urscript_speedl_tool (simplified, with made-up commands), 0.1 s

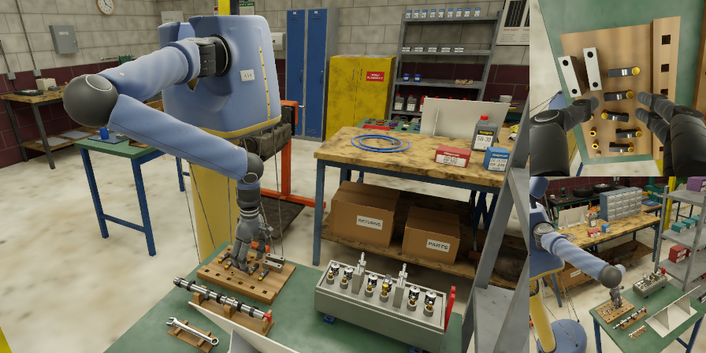R -57 722 931, 1 100 0, -61 0 -79, 61, tips 0 -42 177, 15 41 178, -15 41 178. Camera 763, -1 41 91, 100 2 0

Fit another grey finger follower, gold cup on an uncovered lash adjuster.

speedl(in_tool([0.001, 0.006, 0.055, 0.01, 0.00, -0.08]), a=5)
rq_move(153)
set_thumb([0.000, 0.000, 0.000])
set_index([0.000, 0.000, 0.000])
set_middle([0.000, 0.000, 0.000])
